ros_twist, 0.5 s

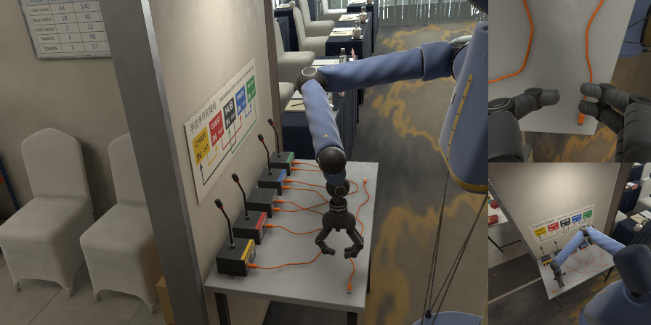R 535 214 62, -2 8 -100, -100 7 2, 28, tips 0 -26 159, 15 24 160, -15 24 160. Base. Camera 531 1491 1085, 21 -87 -45, -98 -18 -10

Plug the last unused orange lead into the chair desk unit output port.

twist: {linear: {x: -0.055, y: 0.176, z: -0.004}, angular: {x: -0.01, y: -0.02, z: 0.36}}
gripper: {position: 0.028}
thumb: {thumb_x: 0.000, thumb_y: 0.000, thumb_z: 0.000}
index: {index_x: 0.000, index_y: 0.000, index_z: 0.000}
middle: {middle_x: 0.000, middle_y: 0.000, middle_z: 0.000}
cmd_vel: {linear: {x: 0.000, y: 0.000}, angular: {z: 0.000}}
